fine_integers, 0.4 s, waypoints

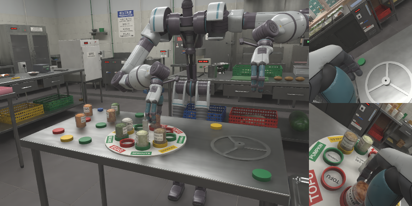R 615 -15 67, 0 0 -100, 100 -5 0, 49, tips 21 20 153, 29 90 155, 5 89 154. L 578 440 247, 1 0 -100, -100 -1 -1, 75, tips 21 -10 153, 30 -106 155, 6 -106 155. Base. Camera 1666 423 445, -89 -37 -25, -38 92 -3
61510,-1533,6729,-22711,-21705,-55,4926,2067,1993,15315,2945,9018,15457,482,8902,15417,57803,44031,24686,-22257,22126,-101,7513,2137,-1013,15324,3016,-10562,15466,564,-10569,15484,0,0,0

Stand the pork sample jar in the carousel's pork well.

61486,-1672,7975,-22603,-21803,-22,7298,2164,966,15316,2939,10460,15463,579,10571,15416,57797,44035,24704,-22256,22124,-104,7564,2077,-992,15321,3010,-10628,15463,560,-10589,15487,2,2,2
